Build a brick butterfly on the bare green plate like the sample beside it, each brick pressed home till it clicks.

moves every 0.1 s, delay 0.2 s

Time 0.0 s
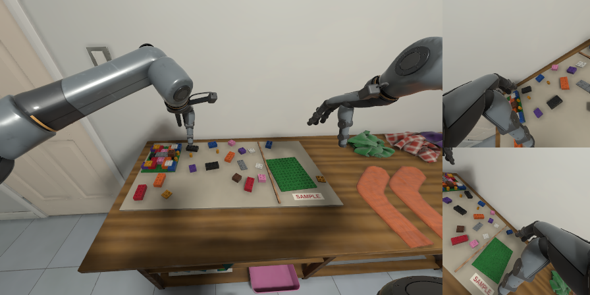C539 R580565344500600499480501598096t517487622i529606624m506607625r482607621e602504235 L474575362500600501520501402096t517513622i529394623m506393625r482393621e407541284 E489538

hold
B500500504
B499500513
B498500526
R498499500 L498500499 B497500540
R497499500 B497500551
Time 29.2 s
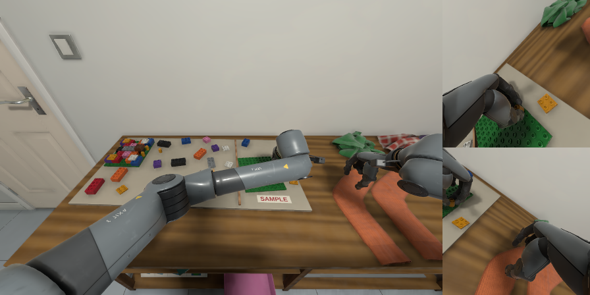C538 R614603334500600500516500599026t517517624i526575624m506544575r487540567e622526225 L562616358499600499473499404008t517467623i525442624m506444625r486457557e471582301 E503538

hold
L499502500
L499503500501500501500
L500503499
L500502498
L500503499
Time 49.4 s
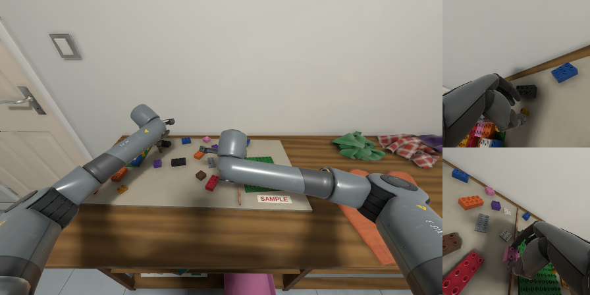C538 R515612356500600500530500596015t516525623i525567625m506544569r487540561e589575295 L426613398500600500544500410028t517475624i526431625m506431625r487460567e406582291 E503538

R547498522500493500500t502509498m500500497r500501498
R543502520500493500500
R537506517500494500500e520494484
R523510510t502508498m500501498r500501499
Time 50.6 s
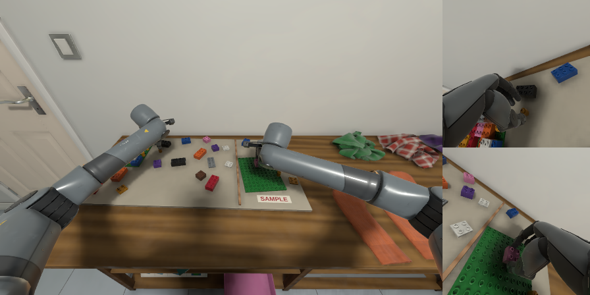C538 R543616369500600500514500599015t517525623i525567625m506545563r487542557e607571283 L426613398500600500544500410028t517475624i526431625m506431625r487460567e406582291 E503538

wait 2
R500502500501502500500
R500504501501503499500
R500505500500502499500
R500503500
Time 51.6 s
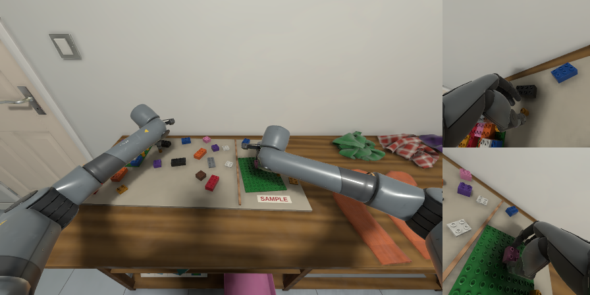C538 R543618370501600500517499598015t517525623i525567625m506545563r487542557e606572283 L426613398500600500544500410028t517475624i526431625m506431625r487460567e406582291 E503538

R500502500
hold
hold
R500502500t503512498i499489497m500499501
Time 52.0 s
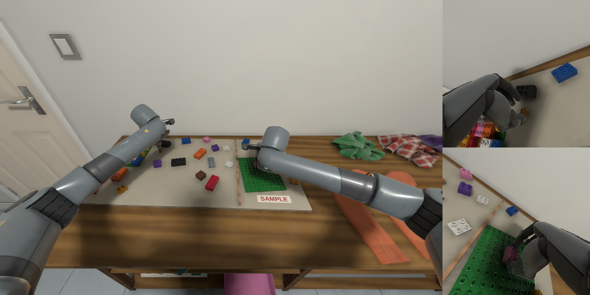C538 R543619370501600501517499599015t517524623i525567625m506545563r487542557e606573283 L426613398500600500544500410028t517475624i526431625m506431625r487460567e406582291 E503538

R500503500t503521494i498480493m500499502r500500501
R500505500t505531489i498471487
R500507500t505531489i498471487m500501500r500501500
R500510499
R501512499m500500499
R501510499m500500499r500500499
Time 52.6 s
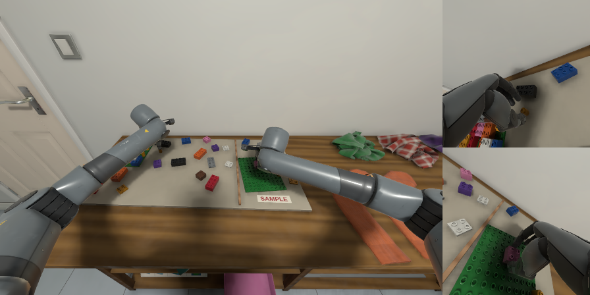C538 R543619370501600501517499599013t516526623i525566624m506544565r487542558e606573283 L426613398500600500544500410028t517475624i526431625m506431625r487460567e406582291 E503538

Rt505523493i498478492
R501507500t501508499i499492498
R501504500t500499500i500501500m500500501r500500501
R501501500t500498500r500500501
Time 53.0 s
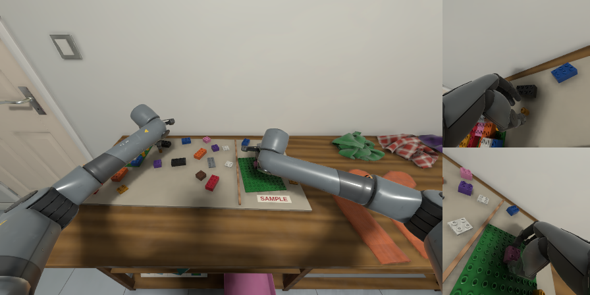C538 R543620370501600501517498598013t516526623i525567624m506545564r486543556e606574283 L426613398500600500544500410028t517475624i526431625m506431625r487460567e406582291 E503538

R501499500t500498500i500501500
R500498500t500498500i500501500
R500498500t500497500i500503500
R500498500
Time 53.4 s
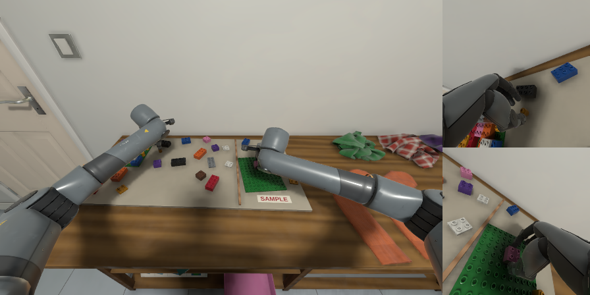C538 R543620369501600500517499599017t515523623i525569625m506545565r486543557e606573283 L426613398500600500544500410028t517475624i526431625m506431625r487460567e406582291 E503538

Rm500500501r500499501
Rt501499500m500499505r500499505
Rm500499507r500498506
Rm500499507r500498506 L500501500
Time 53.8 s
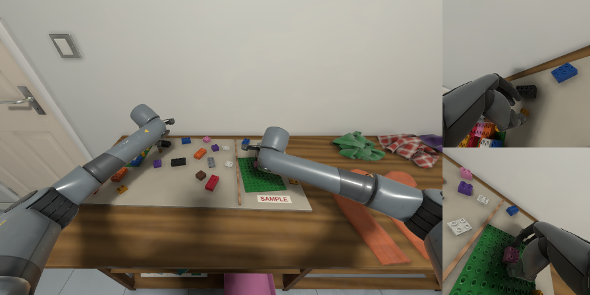C538 R543619370501600500517499599021t515521623i526571625m506545565r487542558e606573283 L426613398500600500544500410028t517475624i526431625m506431625r487460567e406582291 E503538

Rm500500505r500499505 L500507500
Ri500501500m500500503 L500513500t500496500i500502500m500503500
Rm500500502 L500515500t500494500i500505500m500506500
Rr500500501 L500514499501500500500
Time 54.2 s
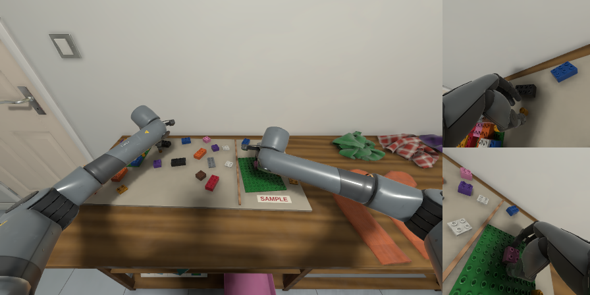C538 R543619370501600501517499599021t516521623i526571625m506544573r487540565e606573283 L426615398500600500544500410028t517475624i526431625m506431625r487460567e406583291 E503538

L500509499t500495500i500505500m500506500
Lt500496500i500505500m500506500
Lt500496500i500505500m500506500
Lt500496500i500505500m500506500
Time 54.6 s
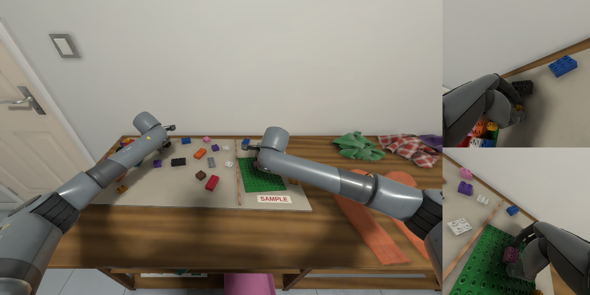C538 R543619370501600500517499599021t516521623i526572625m506544574r487540567e606573283 L426619398500600501544501410017t517470624i525436625m506437625r487460567e406585289 E503538

Lt500501500i500505500m500506500
Lt500498500i500501500m500502499
R500499500 L500499500t500494498i500502499m500502498r500500499
R500493500 L501493500t501488497i500502499m500503498r500500497
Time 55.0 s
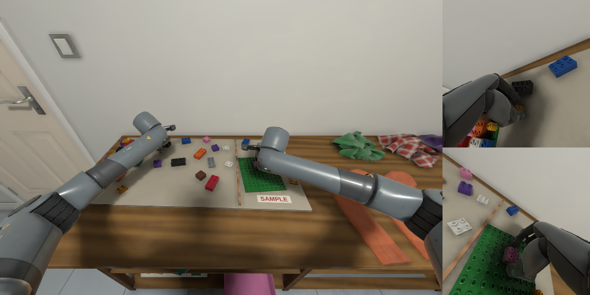C538 R543619370501600500517499599021t516521623i526572625m506544575r487540567e606573283 L426619398500600501544501410010t517469624i525442625m506444626r487460567e406585290 E503538

R502487499 L503486499t501487496i500504498m500504497
R509481494 L513479497500502500500r500500497
R518479488500499500500t500496500i500504500e517486486 L525476494500505500500i500506498m500506497r500500497
R531481482500498500500e525482476 L538481491500508500500r500500497
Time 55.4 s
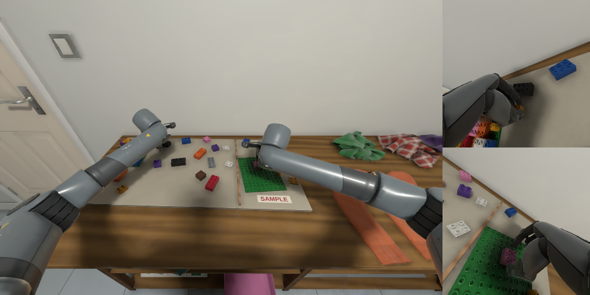C538 R544616369501600501517499599021t516521623i526572625m506544575r487540567e607572283 L427616397500600501544501410007t517466623i525441625m506443625r487460564e406584290 E503538

R539486478500497500500e530481466 L547489490500509500500r500500497
R542489476499497500500 L553496489500510500500e509501506
R543490475499497500500 L553498488500511500500m500506498r500500497
R544490474499496501500 L553500488500511500500
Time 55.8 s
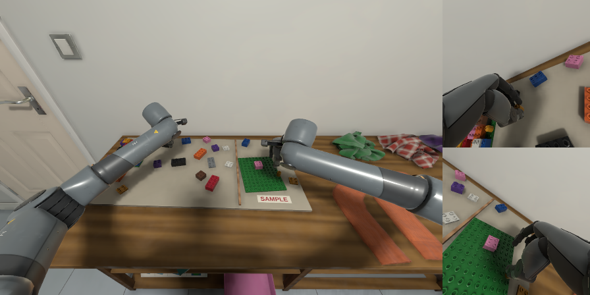C538 R558608361501600501514499599026t516517623i526576625m506544575r487540567e617565273 L444609394500600502533502406007t517465623i525441625m506443624r487460561e408583292 E503538

R544490474500496501500 L553500489501510500500
R544490474500497500500 L555500488501510500500r500499498
R543491475499497500500 L554500488500511500500
R539494477499497500500 L553500489500511499500e521500510
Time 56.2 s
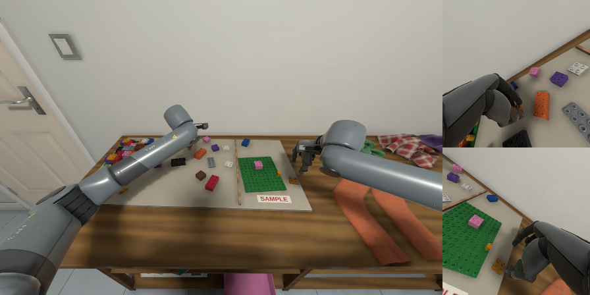C538 R577604350500600501508499600027t516517623i526576625m506544575r487540567e627554253 L468609389500600502518502402007t517465623i525441625m506443625r487460558e414585295 E503538

R534497480500498500500 L553500489500511499500r500498499e522499510
R523502487500499500500 L553500488501510500500e524499509
R514507493 L554500488501510500500
R506508497 L555500489500511499500
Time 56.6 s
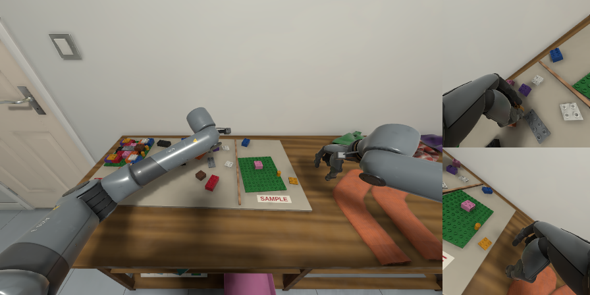C538 R593602341500600501505499600027t516517623i526576625m506544575r487540567e627538235 L492609384500600503501503400007t517465623i525441625m506443625r486458556e424585299 E503538

R502506499 L554501489500511499500
R500502500 L553499489501510500500
L553499488501510500500
L554499488501511499500e532493505
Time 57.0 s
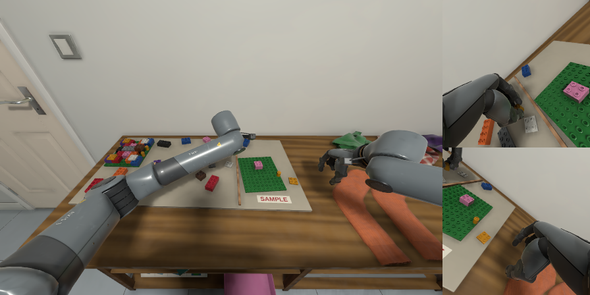C538 R595605339500600500505500600027t516517623i526576625m506544575r487540567e627535232 L515609379501600503486503401007t517466623i525441625m506443625r486457556e436585303 E503538

R500500500 L554500488501511499500e532491504
L553500489501510499500
L552501489500510499500
L548504489500510500500
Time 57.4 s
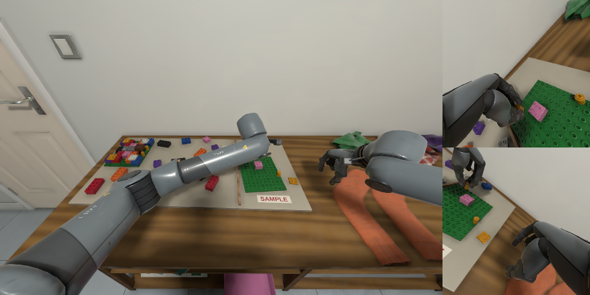C538 R595605339500600500505500600027t516517623i526576625m506544575r487540567e627536232 L539609374502600504470504405007t517466623i525441625m506443625r486457556e451582305 E503538

L541507491501508500500
L527511494501505499500
L512513497
R499500500 L502511500500501499500
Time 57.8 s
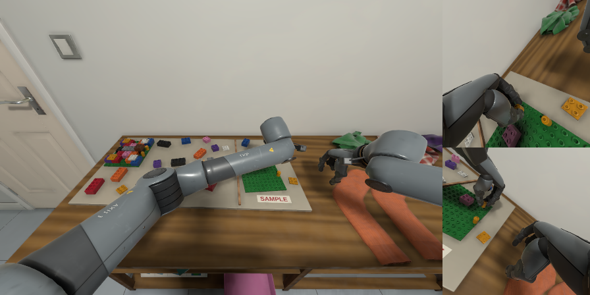C538 R595605339500600500505500600027t516517623i526576625m506544575r487540567e627536232 L559611370502600504458504410007t517465623i525441625m506443625r486457556e466579304 E503538

L500506500
hold
L500501500
hold
